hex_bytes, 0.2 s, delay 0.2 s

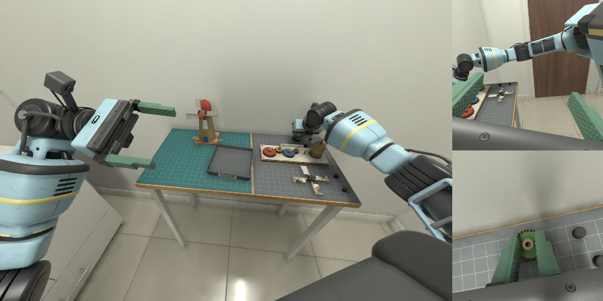R 355 432 611, 6 83 56, 99 0 -11, 20. L -126 166 233, 99 7 -11, -13 31 -94, 110. Head -17 41. Camera 462, 0 66 75, 100 0 0

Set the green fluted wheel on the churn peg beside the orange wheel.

800800800800800800E8D800800800800800800000800800
